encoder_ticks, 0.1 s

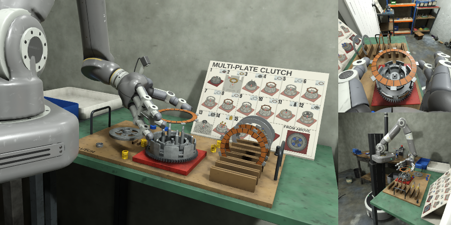R joints -39 36 1 124 -93 90 -131, 488 41 144, 35 -86 -38, -93 -35 -8, 129, tips 0 -78 176, 30 107 170, 0 74 178, -30 106 171. Torso joints 782. Camera -69 -545 360, 66 71 -25, 74 -66 7
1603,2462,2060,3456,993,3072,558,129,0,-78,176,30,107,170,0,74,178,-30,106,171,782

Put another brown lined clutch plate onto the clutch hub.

1596,2486,2062,3453,988,3068,523,114,0,-75,176,30,107,170,0,68,179,-30,106,171,782
